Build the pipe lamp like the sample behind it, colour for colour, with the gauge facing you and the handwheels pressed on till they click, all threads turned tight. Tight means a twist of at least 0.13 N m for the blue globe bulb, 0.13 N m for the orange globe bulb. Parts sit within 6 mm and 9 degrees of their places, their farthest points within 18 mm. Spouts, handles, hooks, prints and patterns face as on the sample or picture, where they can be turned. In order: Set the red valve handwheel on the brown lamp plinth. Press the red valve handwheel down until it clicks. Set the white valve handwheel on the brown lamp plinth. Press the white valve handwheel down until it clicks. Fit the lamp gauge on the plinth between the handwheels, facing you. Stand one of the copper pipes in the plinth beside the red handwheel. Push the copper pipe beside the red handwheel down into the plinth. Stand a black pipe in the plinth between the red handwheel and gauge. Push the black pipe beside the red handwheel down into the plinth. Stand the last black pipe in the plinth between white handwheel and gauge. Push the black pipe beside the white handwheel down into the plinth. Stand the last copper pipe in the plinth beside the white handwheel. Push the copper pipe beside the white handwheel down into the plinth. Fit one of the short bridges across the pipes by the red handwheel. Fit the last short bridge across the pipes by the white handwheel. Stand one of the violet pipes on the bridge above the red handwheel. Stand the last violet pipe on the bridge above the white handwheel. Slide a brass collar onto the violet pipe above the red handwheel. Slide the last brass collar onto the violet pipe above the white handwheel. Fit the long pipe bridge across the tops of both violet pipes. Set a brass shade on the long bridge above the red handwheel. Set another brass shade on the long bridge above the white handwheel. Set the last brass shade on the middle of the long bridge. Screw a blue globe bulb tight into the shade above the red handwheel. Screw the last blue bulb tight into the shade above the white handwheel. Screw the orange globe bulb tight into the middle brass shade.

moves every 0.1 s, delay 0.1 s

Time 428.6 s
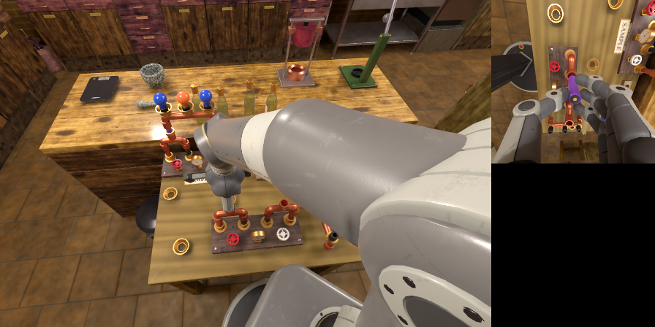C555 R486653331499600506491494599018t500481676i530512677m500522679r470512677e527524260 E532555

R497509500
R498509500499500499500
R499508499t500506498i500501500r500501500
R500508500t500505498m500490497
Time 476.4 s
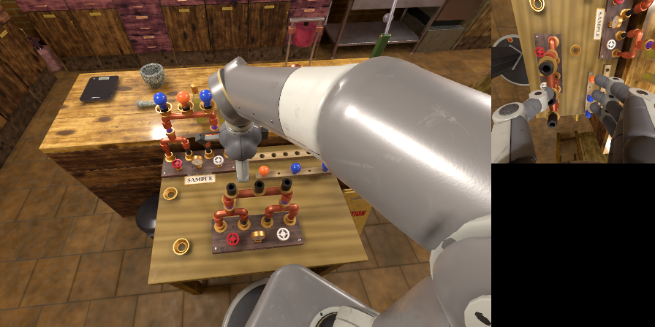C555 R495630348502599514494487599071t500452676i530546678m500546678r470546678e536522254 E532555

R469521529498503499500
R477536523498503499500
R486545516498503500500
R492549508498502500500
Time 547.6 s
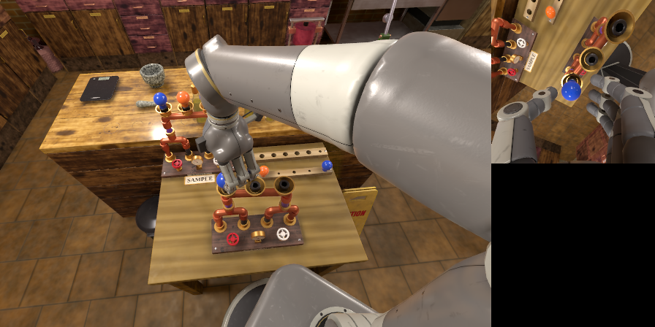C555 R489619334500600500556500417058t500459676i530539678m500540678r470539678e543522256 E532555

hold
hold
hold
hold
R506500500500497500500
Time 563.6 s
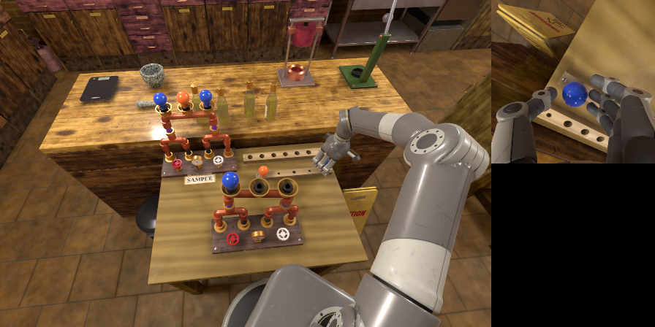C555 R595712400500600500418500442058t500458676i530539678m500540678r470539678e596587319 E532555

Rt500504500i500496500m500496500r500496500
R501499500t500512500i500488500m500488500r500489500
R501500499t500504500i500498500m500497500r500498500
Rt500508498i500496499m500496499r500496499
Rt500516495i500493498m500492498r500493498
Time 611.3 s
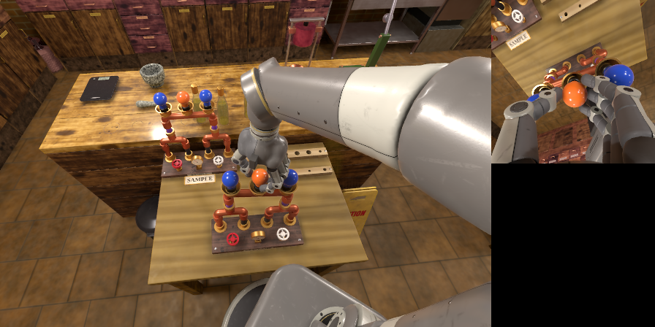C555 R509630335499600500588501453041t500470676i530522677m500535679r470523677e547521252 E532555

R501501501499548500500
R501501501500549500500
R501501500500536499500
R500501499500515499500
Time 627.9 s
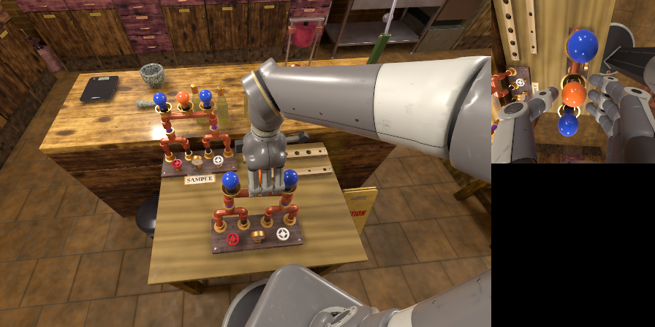C555 R510630334500600500514500401054t500460676i530537678m500538678r470538678e560523259 E532555

hold
Rt500501500i500499500r500499500
R500500499t500509500i500495500m500491500r500491500e506501502
R499500498t500510500m500489500r500490500e509502503
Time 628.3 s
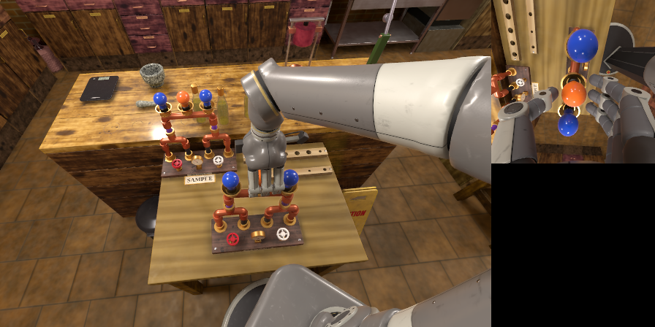C555 R510630334500600500514500401051t500462676i530536678m500537678r470536678e562523259 E532555

R499500499t500505500i500495500m500496500r500495500e509502504
Rt500499500i500495500m500501500r500496500e509502505
R499500500t500499500i500495500e509502505
R499500501500502500500t500511497i500496499m500493499r500495499e509503506
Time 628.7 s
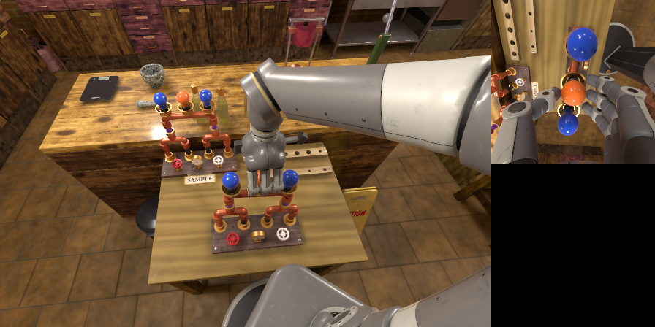C555 R509630334500600500514500401045t500465676i530529678m500534678r470528678e565524262 E532555

R500500502500517500500t500523492i500492497m500487497r500490497e502500501
R501500501500533500500t500531488i500488496m500482495r500486495
R501500500501542500500t500526490m500480495r500490497
R501499500501548500500t500522492m500475494r500494499
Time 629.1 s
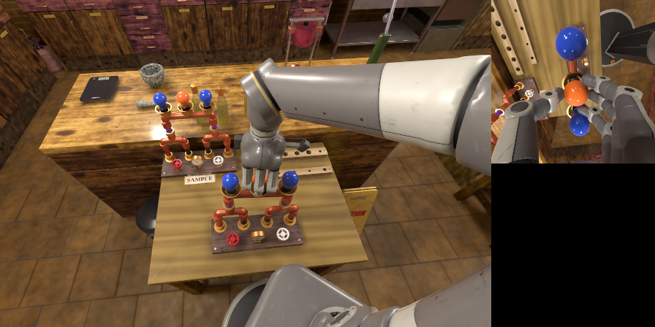C555 R509630334500600499479499402040t500474674i530522675m500537678r470517674e564524261 E532555

R501499500500550500500t500517494i500495499m500479496r500499501
R500499501500550500500t500514496i500497500m500481497r500502502
R500499500501550500500t500511497i500499500m500483497r500504501
R500500499501550499500t500508498i500501501m500485498r500505502
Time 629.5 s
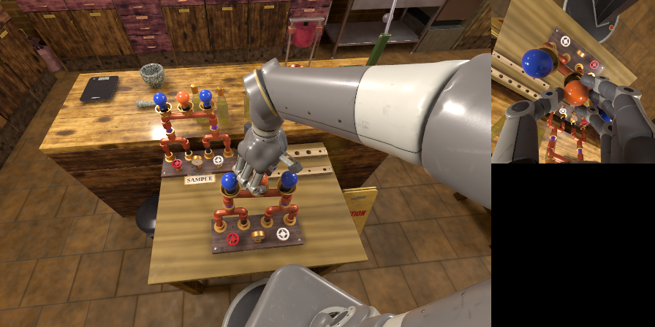C555 R510630334499600500412499453041t500472675i530522676m500537679r470516675e549521253 E532555

R500500499500549499500t500504499i500504501m500488498r500506501
R500500500500548500500t500503499i500505501m500490498r500506501
R500501500500548500500t500502499i500505501m500491498r500505501
R499501498500548499500m500490498
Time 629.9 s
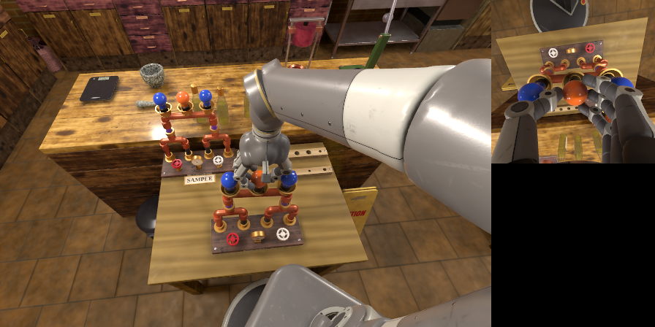C555 R510630334499600500404499527042t500469676i530526677m500535678r470523677e547521252 E532555

R500500499500548500500t500507498i500499500m500489498r500500501
R500500500500548500500t500514496i500496499m500487498r500496499
R499500499500547500500t500519494i500493498m500485497r500494498
R499500499500546500500t500518495i500495499
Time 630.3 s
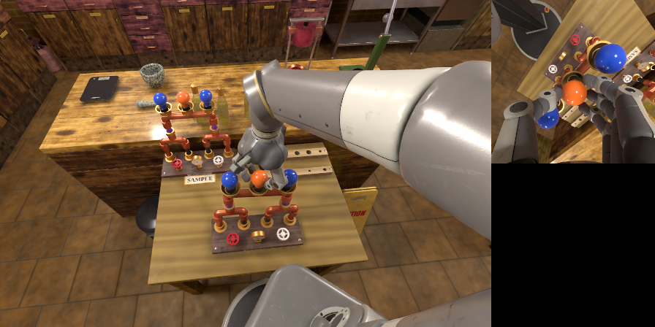C555 R510630334500600500447499585041t500470676i530523676m500534679r470521676e546521251 E532555

R499500499499546500500t500513496i500499500m500487497r500499500
R499500500499546500500t500509498m500487498r500502501
R499501501500546500500t500505499i500502501m500488498r500503501
R499500500500534500500t500504499i500504501m500489498r500504501
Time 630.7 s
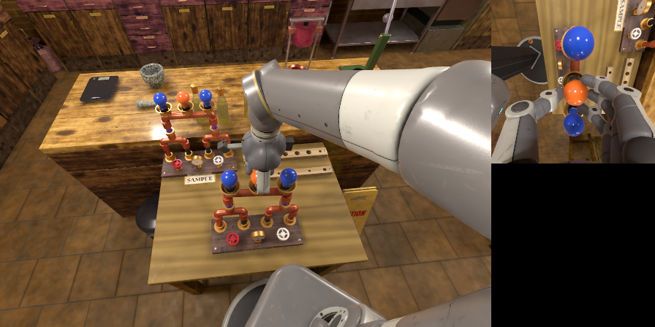C555 R509630334500600500507500600041t500471676i530522676m500536679r470520676e546521251 E532555

R500500499500515500500t500502499i500504501m500490498r500504501
Rt500502500i500504501m500491499
hold
Rt500505499i500501500m500489498r500499500
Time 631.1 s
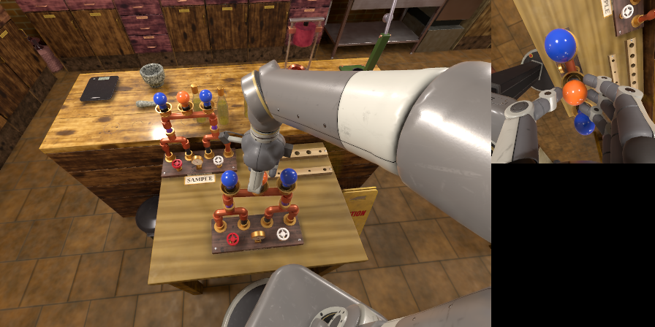C555 R509630334500600500529500596042t500469676i530527678m500534679r470524677e546521251 E532555

Rt500507498i500499500
R500501501t500504499m500495499r500499500
Rt500499500i500500501m500501500r500501500
R501501501t500498500i500502500m500502500r500503500
R501501501t500497500i500504500m500503500r500504500
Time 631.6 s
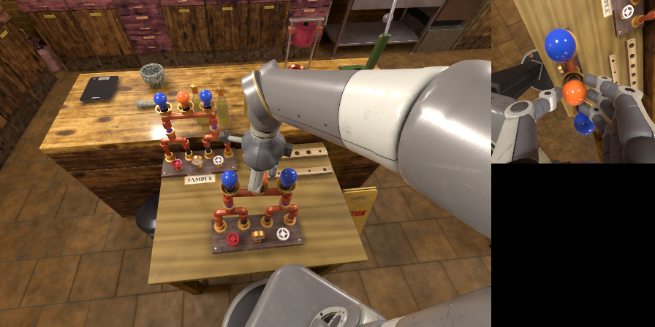C555 R509630334500600500528500596043t500469676i530526678m500535679r470523677e546521252 E532555

Rt500496500i500505500m500504500r500505500
R500500502t500492500i500509500m500507500r500511501
R500497501500490500500m500503499
R500492500500473500500m500499499r500508500
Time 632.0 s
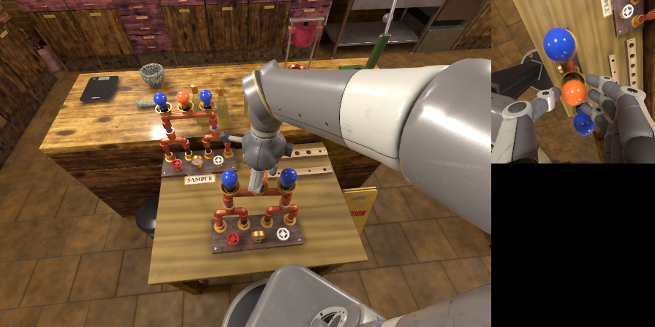C555 R510630335500600500526500596054t500463676i530534678m500541679r470532678e547521252 E532555

R500488500500463500500t500498499m500497499r500504500
R500488500500459500500i500501500m500497500
R500490500500457500500
R500493500500457500500
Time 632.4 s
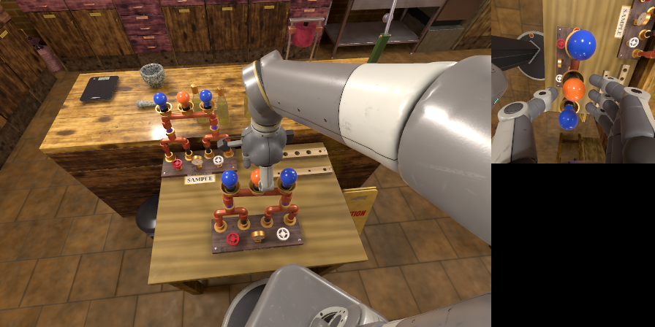C555 R510626335499600500469499595055t500460676i530537678m500538678r470537678e544521249 E532555

R500497499500455500500
R500500499500454499500
R500500500500454499500
R500500500500453500500
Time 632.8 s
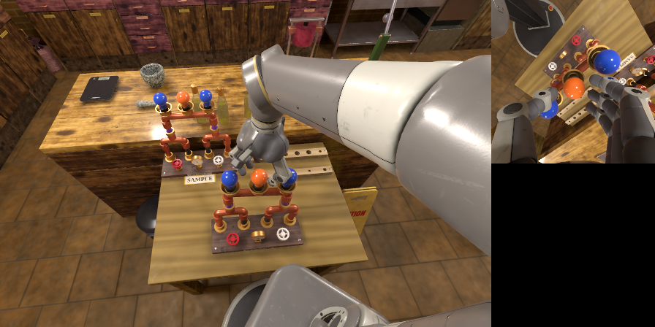C555 R509625335500600500420500561054t500460675i530537678m500538678r470537678e543521248 E532555

R500500500500453500500
R500500499500454500500
R500500499500454500500
R501500499500454500500
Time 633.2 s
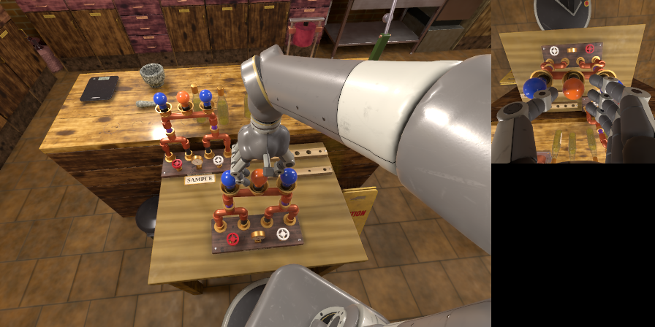C555 R509625335499600500401500484054t500460675i530537678m500538678r470537678e543521248 E532555

R501500500500454500500
R500500500500454500500
R500500500500453500500
R500503499500452500500
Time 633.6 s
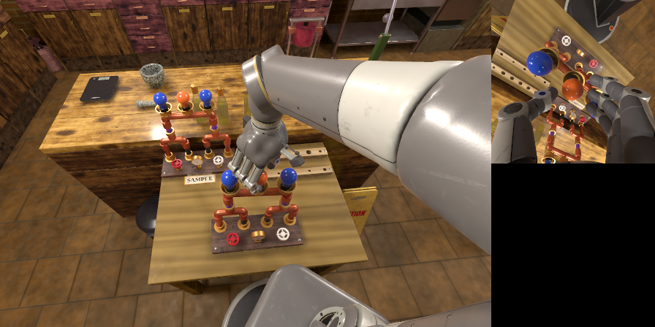C555 R509625335499600500430500429054t500460675i530537678m500538678r470537678e543521248 E532555

R501507499500451500500
R501508500500465499500
R500506500500484499500e509500507
R500502500500494500500e513500506
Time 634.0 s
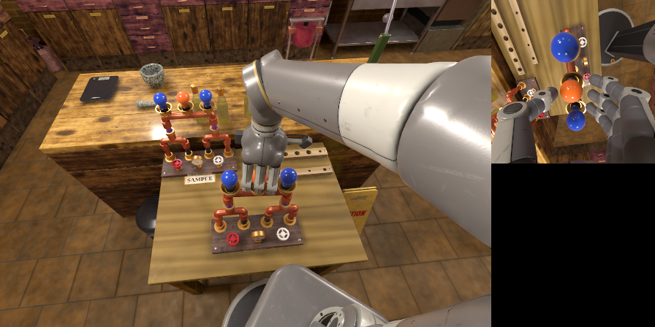C555 R510627334500600500489500401054t500460675i530537678m500538678r470537678e545521250 E532555

R501500500501495501500e517501506
R501500500501494501500
R500500500501493501500e519501507
R500500500500494500500
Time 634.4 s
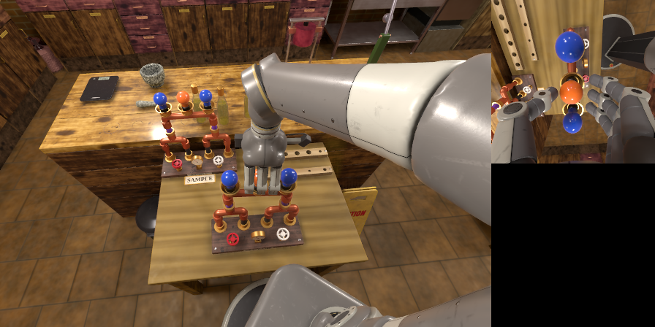C555 R510628334500600500499500400054t500460675i530537678m500538678r470537678e552521253 E532555

R500501500500495500500e513502508
R499501500500495500500e514503508
R500501500500495500500e513503508
R500502500500495500500e512503508
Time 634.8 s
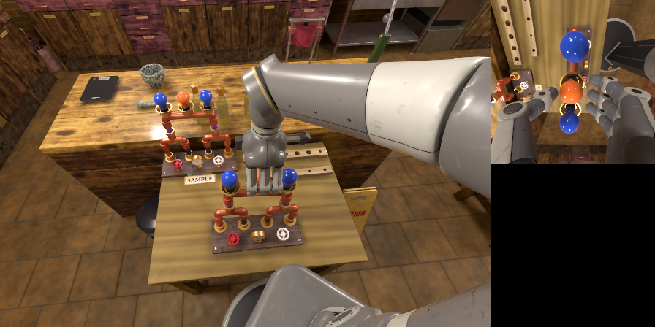C555 R510628334500600500507500400054t500460675i530537678m500538678r470537678e558522256 E532555

R500502500500495500500e512503507
R500501500500495500500e513503508
R501501500500495500500e513503508
R501502499500495500500e513504508
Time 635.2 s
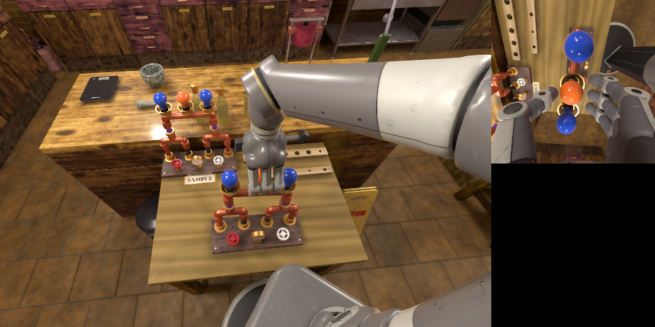C555 R510629335500600500515500401054t500460675i530537678m500538678r470537678e563523260 E532555

R500502499500495500500e513504509
R500501500500495500500e513504509
R500501500500495500500e512505509
R500502500500495500500e513506509
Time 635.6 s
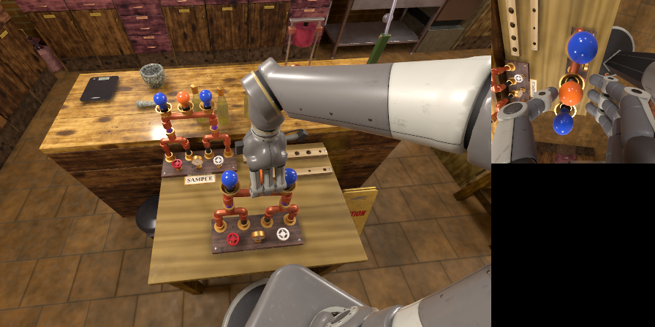C555 R510630334500600500522500402054t500460675i530537678m500538678r470537678e568525263 E532555

R500502500500496500500e513506510
R500502500500496500500e513506510
R500501500500496500500e510505508
hold
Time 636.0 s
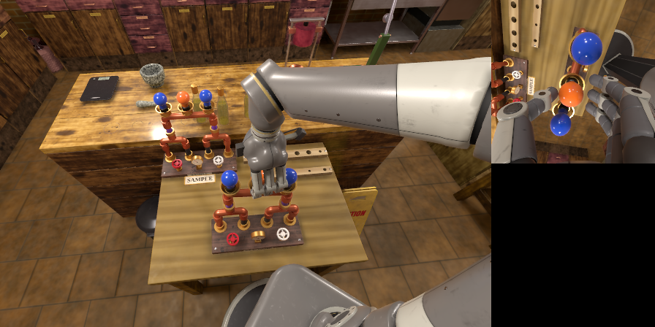C555 R510631334500600500529500404054t500460675i530537678m500538678r470537678e574528267 E532555

hold
R499500500t500504500i500496500m500496500r500496500e503502503
Rt500511500i500488500m500488500r500488500e505504506
R499500501t500511500m500488500r500488500e506504507
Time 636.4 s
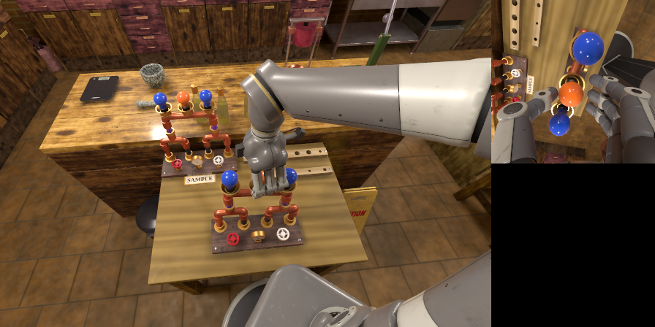C555 R510631335500600500531500405053t500460675i530536678m500537678r470537678e576528269 E532555

Rt500499500i500488500m500488500r500488500e507505507
R499500501t500502500i500501500m500497499r500501500e507505507
R498500502t500509498i500500499m500494498r500500499e506505508
Rt500518495i500498498m500493497r500498498e506505508
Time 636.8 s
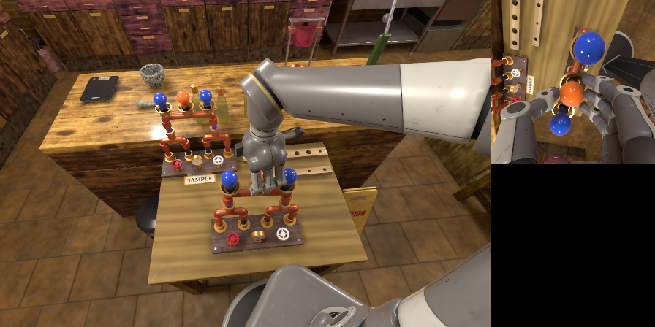C555 R509630335500600500531500405043t500463676i530524678m500530679r470524678e578530271 E532555

R499500501t500518495i500495498m500490497r500495498e506505507
R499500501t500517495i500494498m500484496r500494498e504503505
Rt500514496m500481495e501501502
R499499501m500480495r500497499
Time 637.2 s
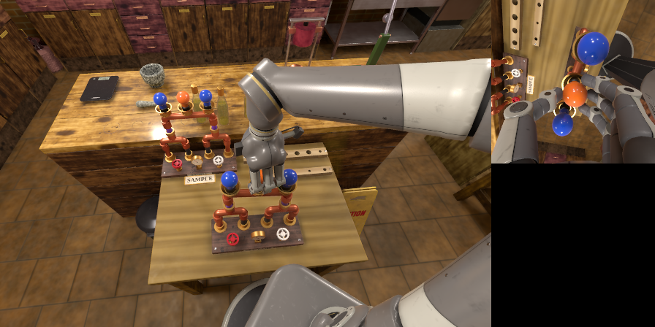C555 R509631335500600500531500405041t500471675i530522676m500535679r470522676e581532274 E532555

R499499502i500498500r500498500
hold
R499500501501503500500
R500500501501522500500t500514496i500499500m500478495r500498500
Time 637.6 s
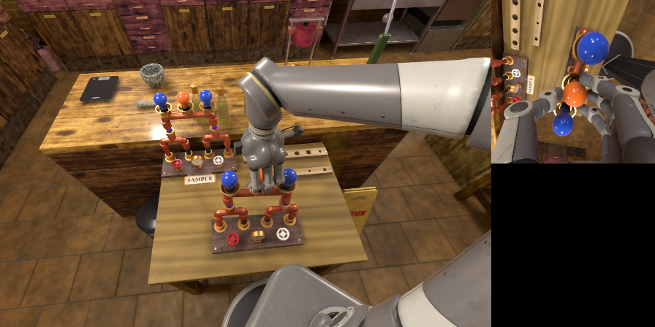C555 R509631336500600500530500405041t500471675i530519675m500535679r470519676e580532275 E532555

R501500500500541500500
R501500500501549500500
R502500499501551500500
R502500499501551500500
